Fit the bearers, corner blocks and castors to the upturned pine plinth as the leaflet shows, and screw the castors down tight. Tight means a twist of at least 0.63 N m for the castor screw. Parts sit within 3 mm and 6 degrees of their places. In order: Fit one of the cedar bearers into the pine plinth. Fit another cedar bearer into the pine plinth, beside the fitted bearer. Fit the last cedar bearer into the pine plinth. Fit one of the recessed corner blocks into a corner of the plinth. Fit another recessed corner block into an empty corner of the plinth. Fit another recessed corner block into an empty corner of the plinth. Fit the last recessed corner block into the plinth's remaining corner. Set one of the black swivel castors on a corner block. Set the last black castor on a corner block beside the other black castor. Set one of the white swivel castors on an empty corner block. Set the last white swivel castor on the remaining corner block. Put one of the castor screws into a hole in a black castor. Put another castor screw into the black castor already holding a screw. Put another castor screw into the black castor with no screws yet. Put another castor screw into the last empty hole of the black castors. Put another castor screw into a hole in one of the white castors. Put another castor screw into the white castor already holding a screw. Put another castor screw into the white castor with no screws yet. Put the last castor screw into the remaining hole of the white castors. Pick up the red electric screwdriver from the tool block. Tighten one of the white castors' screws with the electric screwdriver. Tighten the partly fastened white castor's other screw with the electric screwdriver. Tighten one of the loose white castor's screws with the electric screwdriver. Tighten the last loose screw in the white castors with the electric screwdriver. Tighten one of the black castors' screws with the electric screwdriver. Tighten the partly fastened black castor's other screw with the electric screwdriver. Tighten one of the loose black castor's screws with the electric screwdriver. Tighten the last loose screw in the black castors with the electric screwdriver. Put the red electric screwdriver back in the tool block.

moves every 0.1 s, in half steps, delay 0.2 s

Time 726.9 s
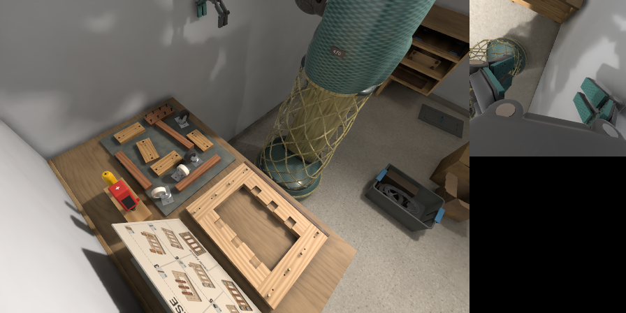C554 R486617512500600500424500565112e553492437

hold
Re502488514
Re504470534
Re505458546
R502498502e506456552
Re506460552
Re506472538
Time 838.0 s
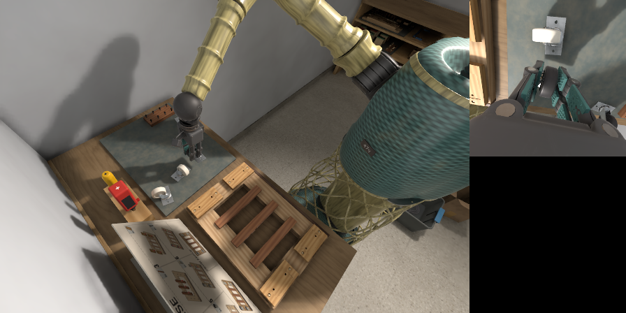C554 R479677375499600500439500579026e528555464

R591494433500538500500e509458441
R600492426500542500500e514452428
R604492424500544498500e517448420
R606492421500544498500e520448411
R604492422498544498500e524450407
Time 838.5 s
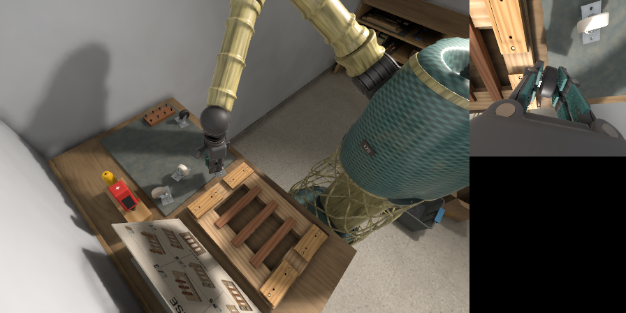C554 R502676359499600500469500595026e532542447

R604494422498544498500e531450400
R604494424500544498500e536452395
R608494421500544498500e544454392
R606492421498544498500e552456391
R606492421498544500500e560458388
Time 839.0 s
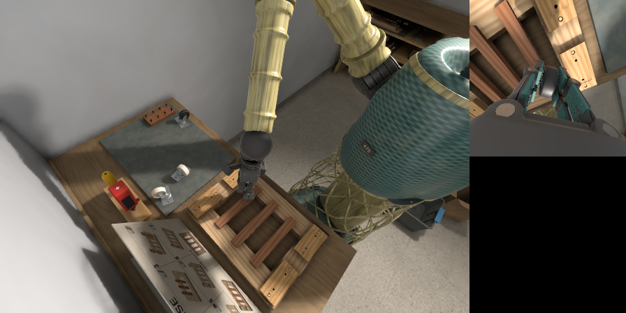C554 R529674338500600501509500600026e541528418

R604492424498542500500e564464392
R604494422498542498500e570468393
R598494426500542498500e569474403
R591494431500538498500
R582494440498534498500
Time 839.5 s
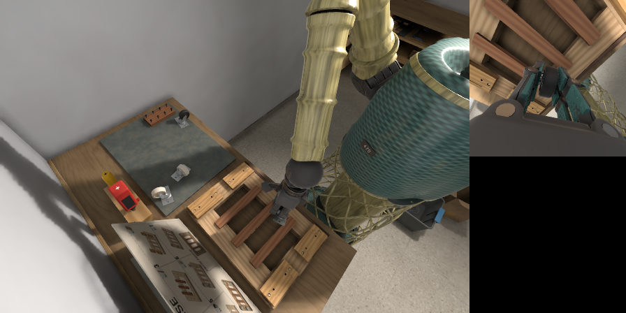C554 R560673316499600501551500586026e560518388

R570496448498530498500
R559500455498524498500e545494451
R546504463498520498500e533500458
R533508474500514500500e524504467
R520512484500508500500e515506474
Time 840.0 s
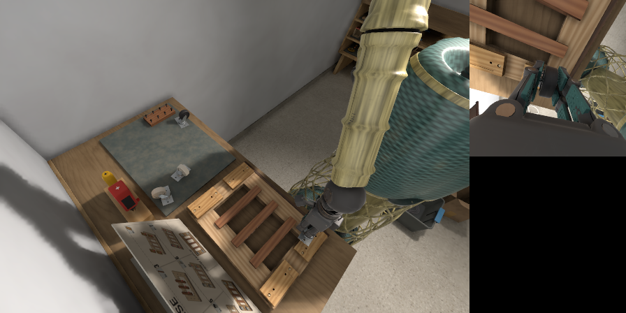C554 R575673305500600500569500572026e575515371

R511514491e500510484
R504516496498502500500e487512491
R500516500e483514496
R500514500e484514498
R500510500e490510497
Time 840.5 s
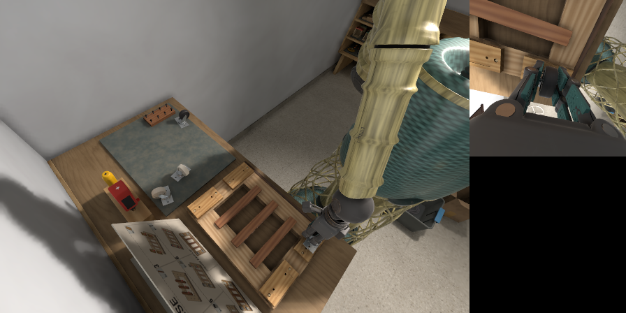C554 R578677302499600500572501569026e575518367

R500508500e497506494
R500508500e499504492
R500506500e499504494
R500504500e500502496
Re500502498
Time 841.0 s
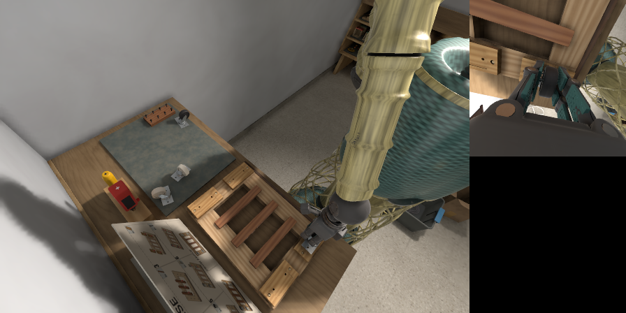C554 R578680302499600500572501569026e574519365

hold
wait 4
R502502502500500498500
R502506502502500496500
R500508502
R498510500
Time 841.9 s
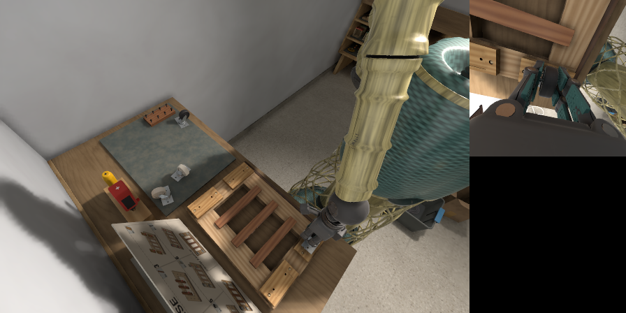C554 R578681303501600500572499569026e572521365

R502510500
R502510500
R500506502
hold
hold
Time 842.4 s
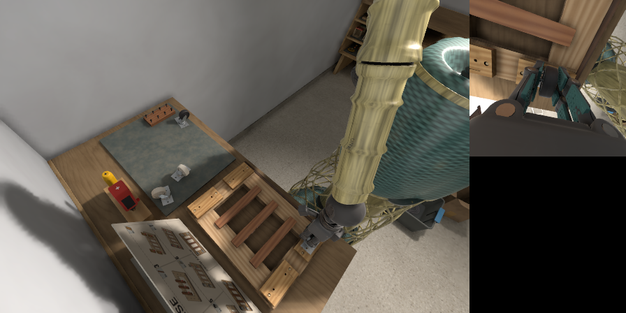C554 R578683303502600500572499569026e571522364

hold
hold
hold
R500504500
R498504500
hold
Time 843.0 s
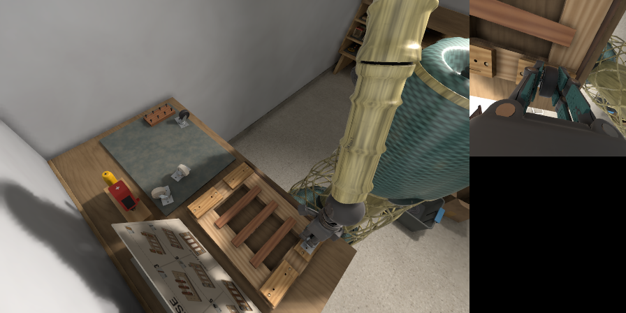C554 R578683303501600500572499569026e572522364

hold
hold
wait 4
R500504500502502500500
hold
hold
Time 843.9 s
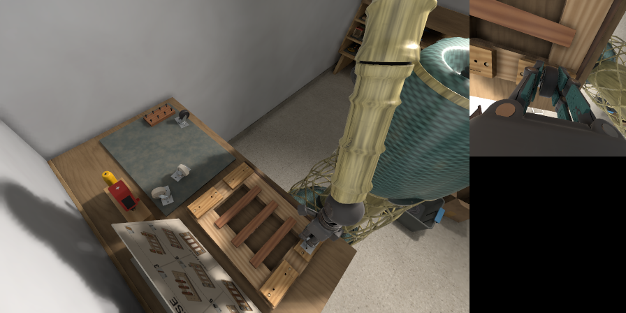C554 R578683303502600500572499569026e571522364

R500504500500502502500
hold
R500504500502502500500
hold
hold
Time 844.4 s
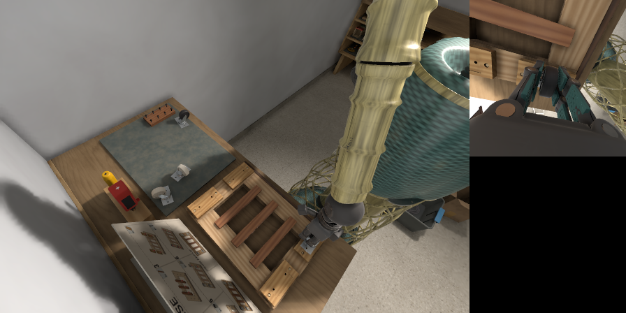C554 R578683303501600500573499568026e571522364

hold
hold
hold
hold
R500504502500502502500
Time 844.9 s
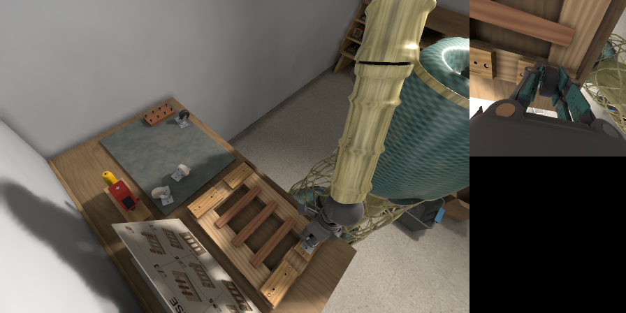C554 R578683303502600500573498568026e571522364

hold
R502504502
R502504502500502500500
hold
R502504502
hold
